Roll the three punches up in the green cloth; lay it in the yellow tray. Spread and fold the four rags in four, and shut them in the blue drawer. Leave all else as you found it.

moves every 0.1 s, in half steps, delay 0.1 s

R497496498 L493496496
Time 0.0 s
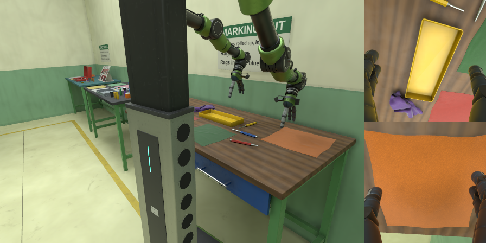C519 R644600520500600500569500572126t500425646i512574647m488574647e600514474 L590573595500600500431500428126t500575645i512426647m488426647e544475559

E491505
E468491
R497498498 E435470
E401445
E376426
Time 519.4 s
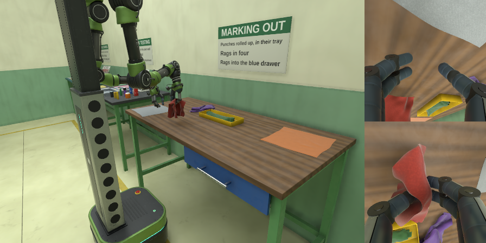C519 R489584601482596523439471573001t500491643i512508645m488509645e444535527 L458602654535593493558484580039t500529646i512473647m488473647e356533599

R543458436509502508500 L573492462546508482500i500498500
R543458436509504508500 L573492462546508482500t500502500i500497500m500497500
R544458434509504508500t500516492 L575492463547506484500
R542460433509502508500 L575490463547504484500t500503500i500497500m500497500
R540462436509502508500 L574490464545502484500
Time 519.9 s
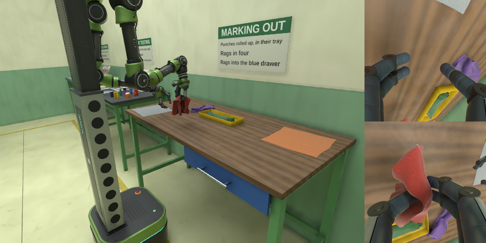C519 R498576589477593530442462573001t500491643i512508645m488509645e442535524 L472601647544587520559454567045t500532646i512469647m488469647e358534606

R535466448509502505500 L562490470538500486500t500502500i500498500m500498500
R527474459507502504500 L547490475529500489500
R516484474 L528492485518500492500
R507490487501500501500 L514494491
hold
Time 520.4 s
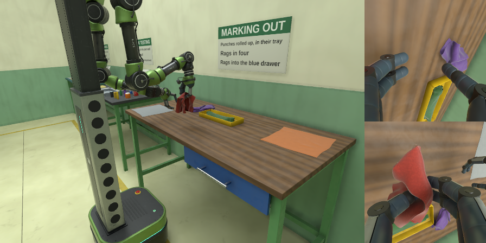C519 R504571580474590535445457571001t500491643i512508645m488509645e443535523 L483599643550577538555437555049t500534646i512467647m488467647e365535609

L500498500501500499500
hold
hold
hold
hold
hold
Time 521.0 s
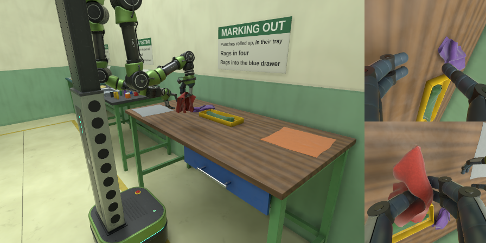C519 R505570580473590534445457571001t500491643i512508645m488509645e443535524 L484599643551577539555436554049t500534646i512467647m488467647e366535609

hold
B499498500
B497494500
B494488500
B491483500
B488477500
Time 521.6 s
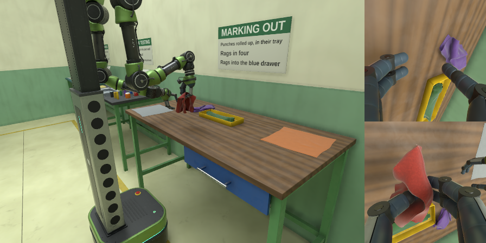C519 R505570576474590534445457571001t500491643i512508645m488509645e444535519 L484599639551577539555436554049t500534646i512467647m488467647e366535604

B485472500
B483467500
B481463500
B479459500
R500500497 B477455499
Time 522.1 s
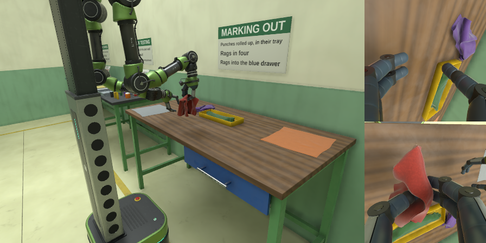C519 R509570555473590534445457571001t500491643i512508645m488509645e447535498 L488599618551577539555436554049t500534646i512467647m488467647e370535584

B474451499
B472447500
B471444500
B470441500
B469439499
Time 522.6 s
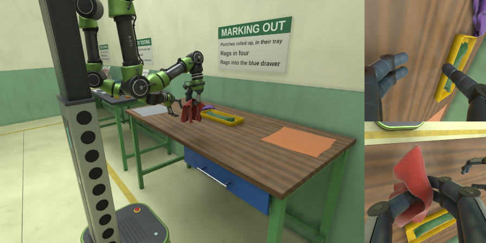C519 R515570523474590534445457571001t500491643i512508645m488509645e453535466 L494599586551577539555436554049t500534646i512467647m488467647e376535552

B467437500
B467435500
B466434500
B466434499
B465434499
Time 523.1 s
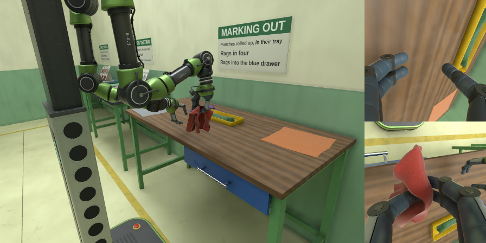C519 R522570484474590534445457571001t500491643i512508645m488509645e460535428 L502599547551577539555436554049t500534646i512467647m488467647e383535514

B466434500
B466435500
B467436500
B467437499
L497500500 B469439500
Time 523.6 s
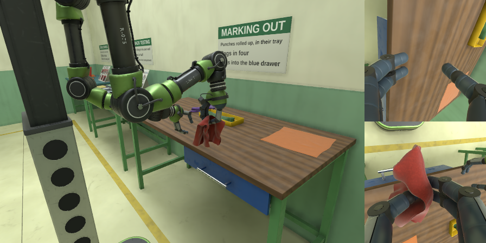C519 R528570449474590534445457571001t500491643i512508645m488509645e466535397 L508599512551577539555436554049t500534646i512467647m488467647e389535482

B470442500
B471445500
B473448499
B475451499
B477455500
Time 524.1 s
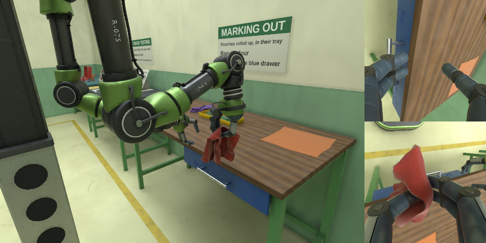C519 R535570412474590535445456571001t500491643i512508645m488509645e473535357 L515599476551577539555436554049t500534646i512467647m488467647e396535443

B479459500
B481464500
B484469500
B486474500
B489478500
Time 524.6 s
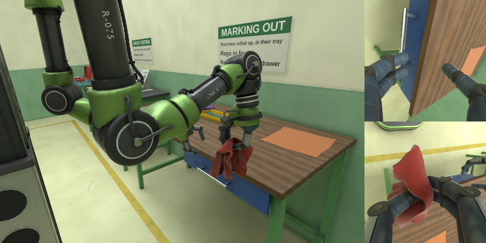C519 R539570392474590535445456571001t500491643i512508645m488509645e477535336 L518599455551577539555436554049t500534646i512467647m488467647e400535422

B491483500
B494489500
B497495500
hold
hold
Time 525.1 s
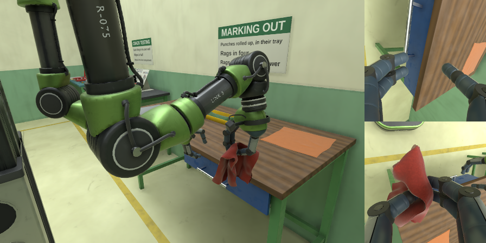C519 R540570386474590535445456571001t500491643i512508645m488509645e478535330 L519599449551577539555436554049t500534646i512467647m488467647e401535416

hold
hold
hold
hold
hold
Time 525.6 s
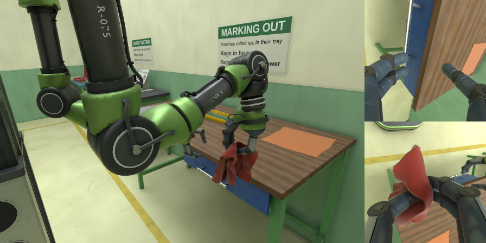C519 R540570386474590534445457571001t500491643i512508645m488509645e477535330 L519599450551577539555436554049t500534646i512467647m488467647e401535416

hold
R499508501e501508501 L499508501e500508500
R497522500e500522500 L499522501e500522500
R499540499e500540500 L499540499e503540500
R499556499e499550499 L499556499e503552500
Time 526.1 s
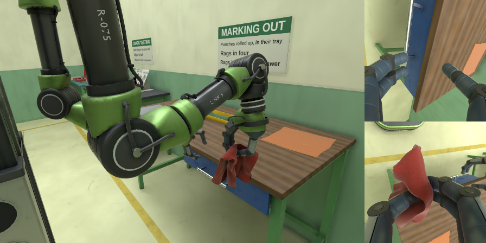C519 R540574386474590534445457571001t500491643i512508645m488509645e477538330 L519602450551577539555436554049t500534646i512467647m488467647e401537416

R499564499e499556499 L499564499e506556500
R499564499e499556499 L499564499e504556501
R499558499e500556500 L499558499e503556500
R497556500e500556500 L499556499e500556500
R497556500e500556500 L499556499e500556500
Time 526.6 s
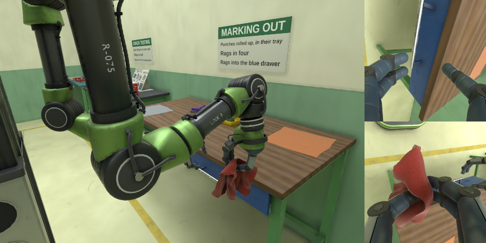C519 R540586386474590534445457571001t500491643i512508645m488509645e477549330 L519615449551577539555436554049t500534646i512467647m488467647e402548416

R497554500e500556500 L499554499e500556500
R499550499e501556501 L497550500e497556500
R499538499e503556503 L497538500e494554500
R499522499 L497524500
hold
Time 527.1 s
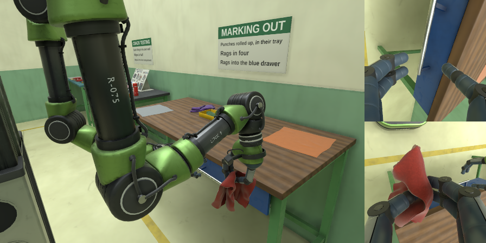C519 R540595386474590534445457571001t500491643i512508645m488509645e477559330 L519624450551577539555436554049t500534646i512467647m488467647e401559416

hold
hold
L499500499
hold
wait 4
L503508506501502499500t500497499i500502499m500502499
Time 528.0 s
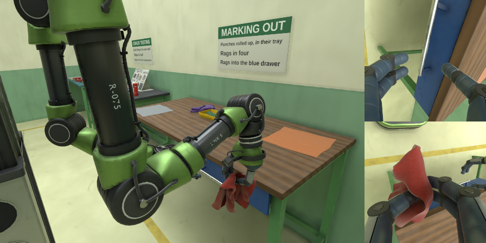C519 R540595386474590534445457571001t500491643i512508645m488509645e477560330 L519624449551577539555436554049t500534646i512467647m488467647e401560416

L509518511504502498500t500493499i500505499m500506499
L518532519508504497500t500499500i500501500m500501500
L524544524510506495500t500493499i500506499m500506499
L528552528513508495500t500498500i500502500m500503500
L528554531513508495500t500496500i500504500m500505500
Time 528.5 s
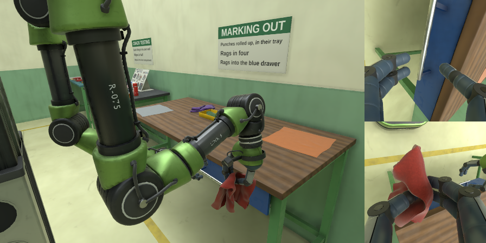C519 R540595386474590534445457571001t500491643i512508645m488509645e477560330 L522629453553574541555433550039t500528645i512471646m488472646e407560416

L527550527513506495500t500497501i500504501m500504501
L524542524508506497500
L521534519506504497500t500498500i500501500m500501500
L519526517t500492498i500506499m500506499
L516522515t500499500i500502500m500501500
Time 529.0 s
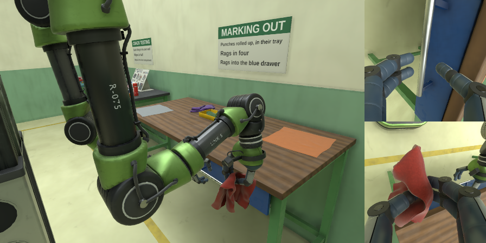C519 R540595386474590534445457571001t500491643i512508645m488509645e477560330 L527638458557570543555428543031t500524645i512475647m488476647e419559418

L516520512t500501500i500501500
L516520512
L516520512
L513518512
L510512509
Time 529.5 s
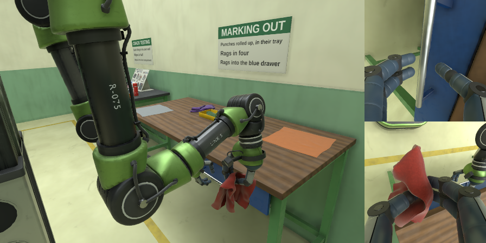C519 R540595386474590534445457571001t500491643i512508645m488509645e477560330 L531643461557569544555428543029t500524645i512477646m488477647e428558419

L506508505
hold
hold
L499498499
hold
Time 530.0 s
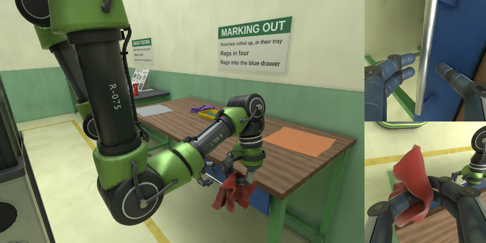C519 R540595386474590534445457571001t500491643i512508645m488509645e477560330 L532644462557570544555428543030t500524645i512477646m488477647e430557420

hold
Lt500497500i500504500m500504500
Lt500496500m500505500
Li500505500m500505500
Lt500496500i500505500m500505500
Lt500496500i500505500m500505500
Li500505500m500505500
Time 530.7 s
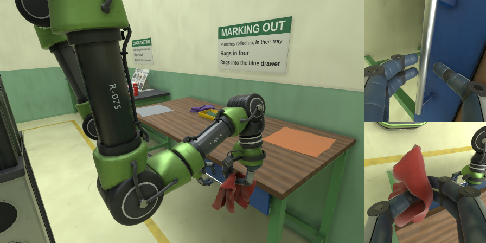C519 R540596386474590534445457571001t500491643i512508645m488509645e477560330 L532644462557570544555428543019t500519645i512483646m488483647e430557420

Lt500496501i500505500m500505500
Lt500496501i500502500m500500499
Lt500496500i500499500m500500499
Lt500494500
Lt500494500
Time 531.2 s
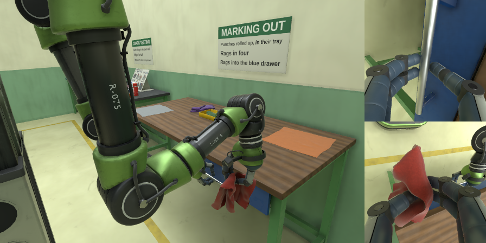C519 R540595386474590534445457571001t500491643i512508645m488509645e477560330 L532644462557570544555428543011t500512646i512484647m488484647e430557420

Lt500499499i500502499
Lt500493496i500509497m500508497
Lt500485491i500516494m500515494
Lt500479489i500518493m500518493
hold
hold
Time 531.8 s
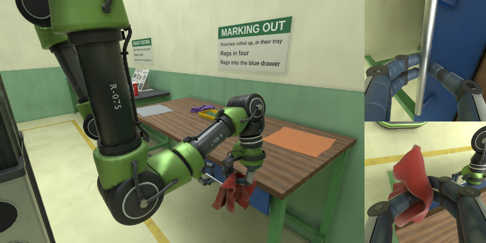C519 R540596386474590534445457571001t500491643i512508645m488509645e477560330 L532645462557570544555428543007t500511645i512487646m488486646e430557420

hold
L493496496
L490496493
L487498491
L481498488
L478498485
L477498484
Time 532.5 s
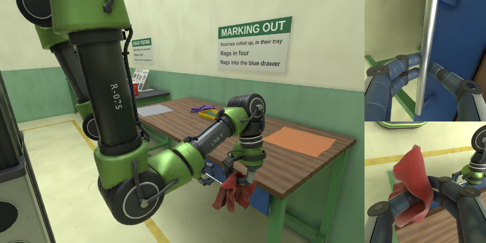C519 R540596387474590534445457571001t500491643i512508645m488509645e477560330 L532645461557570544555428543007t500511645i512487646m488487646e428558420

L477498484
L480496487
hold
L488498492
hold
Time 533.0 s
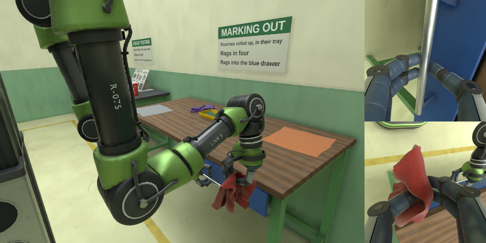C519 R540596386474590534445457571001t500491643i512508645m488509645e477560330 L529645459557570544555428543007t500511645i512487646m488487646e425558419

hold
L487496491
L478496485499500501500
L465496473
L452498464497500503500
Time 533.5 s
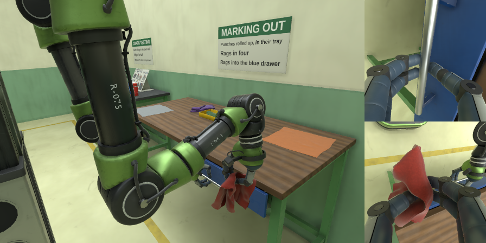C519 R540596387474590534445457571001t500491643i512508645m488509645e477560330 L527644458557570543555429543007t500511645i512487646m488486646e423559418

L440498456
L434496451497500503500
L432496449497500503500
L434496448497500503500
L434496448497500503500
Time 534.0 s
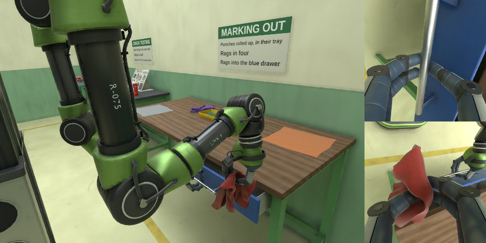C519 R540596387474590534445457571001t500491643i512508645m488509645e477560330 L516645450555572542556430544007t500511645i512487646m488487646e410560416

L434496448497502503500
L434496448496502504500
L434496448
L435496446497500503500
L435496446497500503500
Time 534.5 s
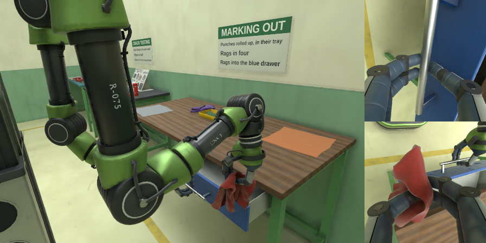C519 R540596387474590534445457571001t500491643i512508645m488509645e477560330 L504645441554574541558432545007t500511645i512487646m488487646e398559418

L436496445496500504500
L436496445
L438496446496502504500
L444496449
L454496455497502503500
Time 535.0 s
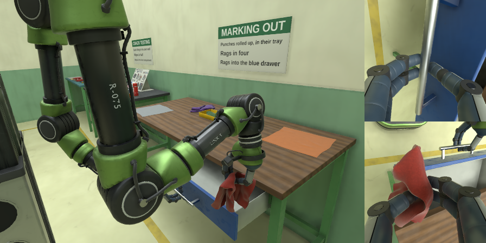C519 R539595387474590534445457571001t500491643i512508645m488509645e477560330 L492645432552576540560435547007t500511645i512487646m488487646e390558423

L467496465
L480496474
hold
hold
hold
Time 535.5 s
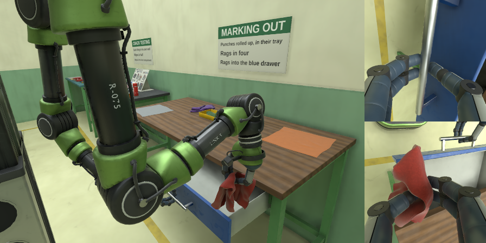C519 R540596387474590534445457571001t500491643i512508645m488509645e477560330 L487645429551576539560435547007t500511645i512487646m488487646e389557425

hold
L498496487
L495496485499500501500
L492496482
L491496481497500503500
L489496479
L489496479
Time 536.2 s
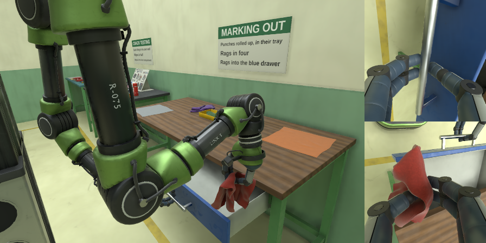C519 R540595387474590534445457571001t500491643i512508645m488509645e477560330 L486645428550577539561436547007t500511645i512487646m488487646e388557427

L488496481496502502500
L488496481
L488496481
L489496479497500503500
L489496479
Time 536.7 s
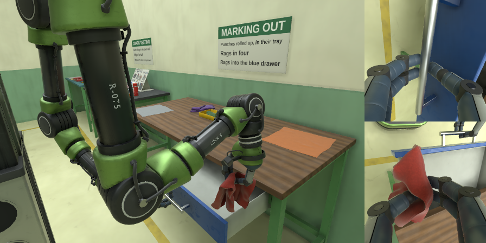C519 R540596387474590534445457571001t500491643i512508645m488509645e477560330 L484645426550578538562437548007t500511645i512487647m488487646e387557428

L489496479497500503500
L488496481
L488496481496502502500
L489496479
L489496479497502503500
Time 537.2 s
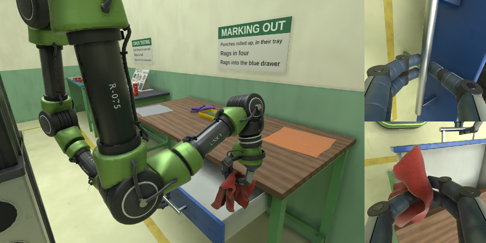C519 R540596387474590534445457571001t500491643i512508645m488509645e477560330 L481645424548579537563439549007t500511645i512487647m488487646e387556430

L488496481497500503500
L488496481
L489496479497500503500t500481490m500517492
L489496479
L488496481496500502500
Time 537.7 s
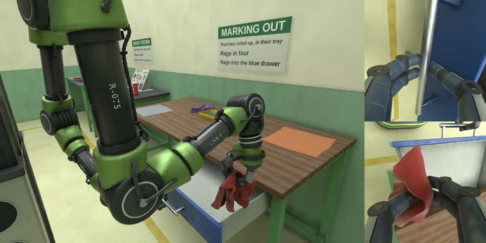C519 R540595387474590534445457571001t500491643i512508645m488509645e477560330 L478645422547580537564440549007t500511644i512487647m488487646e387556432

L488496481
L488496481496500502500
L489496479
L489496479497502503500
L489496479
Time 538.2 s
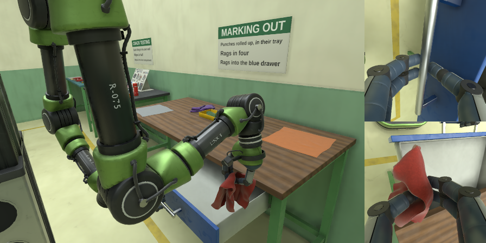C519 R540595387474590534445457571001t500491643i512508645m488509645e477560330 L476645421546581536564442550007t500511644i512487647m488487646e387556434

L488496481497502503500
L488496481
L488496481496500502500t500482491i500517492
L488496481496500502500
L489496479
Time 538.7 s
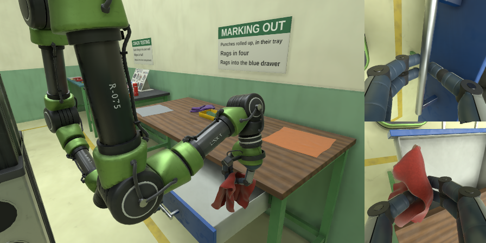C519 R540595387474590534445457571001t500491643i512508645m488509645e477560330 L474645419545582535565443550007t500511644i512487647m488487646e387555436

L489496479497500503500
L488496481497500503500
L488496481
L488496481497502503500
L486496479
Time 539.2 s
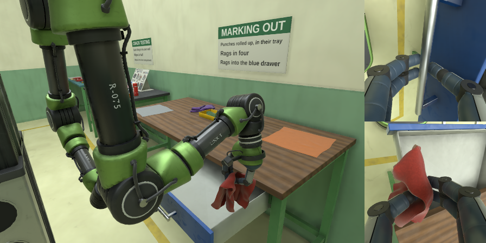C519 R540595387474590534445457571001t500491643i512508645m488509645e477560330 L471645417544583534566445551007t500511644i512487647m488487646e388555438

L486496479496500502500
L488496478496500502500
L489496479496500502500
L489496479496500504500
L489496479
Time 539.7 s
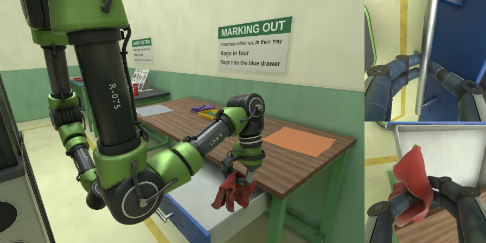C519 R540595387474590534445457571001t500491643i512508645m488509645e477560330 L469645415543584533566446552007t500511644i512487647m488487646e389555440

L488496481
L491496481
L495496485
hold
Lt500483492m500518491
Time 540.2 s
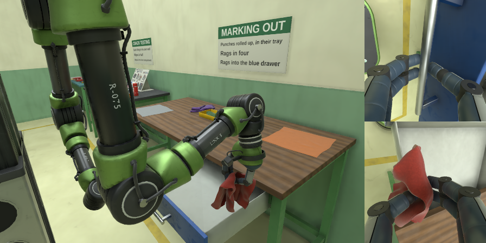C519 R540595387474590534445457571001t500491643i512508645m488509645e477560330 L467645414541585533567447552007t500511644i512487647m488487646e390555441

hold
hold
L500498497500500500500
hold
hold
L498498496
L499498499
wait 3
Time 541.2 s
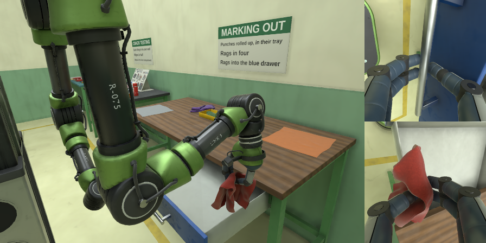C519 R540595386474590534445457571001t500491643i512508645m488509645e477560330 L467645414541585533567447552006t500511644i512487646m488487646e390555441

Lt500484493m500517492
Lt500485494i500515493m500516493
Lt500488496i500512495m500512495
Lt500496498i500505498m500505498
Lt500500499i500499500m500499500
Lt500502499i500498500m500498500
Lt500503500i500497500m500498500
Lt500503500m500498500
L499500499i500498500
